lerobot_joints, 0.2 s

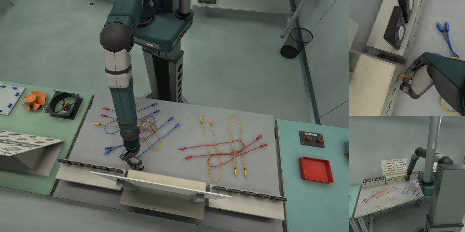R joints -26 74 79 3 121, 638 305 45, 32 73 -61, 18 -68 -72, 1, tips 18 35 106, 18 57 108, 6 45 63. Torso joints 867. Base. Camera 683 533 943, -38 -22 -90, -48 88 -1
{"j1.pos": -25.9, "j2.pos": 74.3, "j3.pos": 78.5, "j4.pos": 3.5, "j5.pos": 120.9, "grip.pos": 1, "thumb_x.pos": 17.6, "thumb_y.pos": 35.1, "thumb_z.pos": 105.7, "index_x.pos": 18.4, "index_y.pos": 56.9, "index_z.pos": 108.4, "middle_x.pos": 6.3, "middle_y.pos": 45.3, "middle_z.pos": 62.5, "t1.pos": 867.4, "forward.pos": 0.0, "left.pos": 0.0, "turn_left.pos": 0.0}

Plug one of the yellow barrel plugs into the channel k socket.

{"j1.pos": -25.9, "j2.pos": 74.3, "j3.pos": 78.7, "j4.pos": 3.5, "j5.pos": 120.8, "grip.pos": 8, "thumb_x.pos": 16.6, "thumb_y.pos": 30.1, "thumb_z.pos": 106.7, "index_x.pos": 17.4, "index_y.pos": 61.9, "index_z.pos": 108.4, "middle_x.pos": 6.3, "middle_y.pos": 44.9, "middle_z.pos": 62.8, "t1.pos": 867.4, "forward.pos": -0.2, "left.pos": 0.0, "turn_left.pos": 0.0}
